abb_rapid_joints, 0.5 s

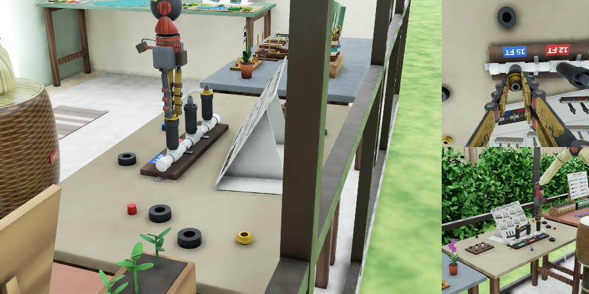R joints -3 9 37 97 0 37 18, 538 26 174, 0 0 -100, 27 96 0, 23. Torso joints 278. Base. Camera 797 -1336 633, -8 92 -38, 100 9 -1
MoveAbsJ [-2.8,9.0,37.1,96.8,0.2,37.1,18.2], vmax, fine, tool0;
g_MoveTo 22.5;
Set_torso [278.3];
Set_base [0.0,0.0,0.0];

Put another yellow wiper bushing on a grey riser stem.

MoveAbsJ [-2.8,8.7,37.2,97.2,0.2,36.8,18.2], vmax, fine, tool0;
g_MoveTo 13.0;
